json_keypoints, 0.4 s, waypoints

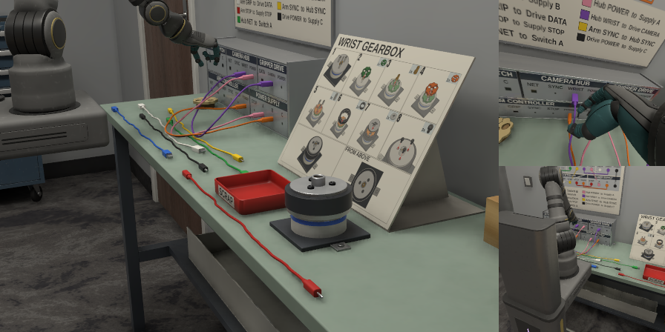R 501 195 964, 26 48 -84, 90 -43 4, 14, tips 13 21 105, 13 58 106, 5 37 62. Base. Camera -57 -1496 1224, 35 89 -30, 93 -38 -4
{"arm": {"points": [469.9, 137.2, 1065.0, 486.0, 202.0, 963.8, 516.8, 187.2, 965.1], "thumb": [12.7, 20.5, 104.6], "index": [13.0, 57.9, 105.6], "middle": [5.2, 36.8, 61.9]}, "base": [0.0, 0.0, 0.000]}

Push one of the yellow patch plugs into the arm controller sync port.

{"arm": {"points": [475.9, 129.9, 1062.4, 472.9, 199.5, 963.1, 507.0, 194.2, 964.4], "thumb": [13.0, 19.9, 104.9], "index": [12.9, 57.7, 105.6], "middle": [5.4, 36.5, 61.9]}, "base": [-0.1, 0.0, 0.000]}
